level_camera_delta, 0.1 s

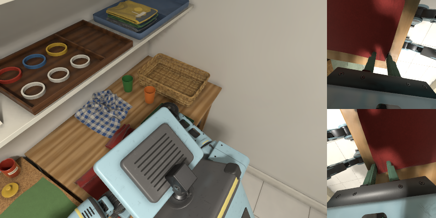R -38 1054 428, -3 100 1, -82 -3 57, 30. L -116 1054 312, -2 100 2, 82 3 -57, 30. Base. Camera 1867, 5 74 67, 100 -7 0

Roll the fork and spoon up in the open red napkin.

R497502502500500500495 L497503502499500499495 B500500500
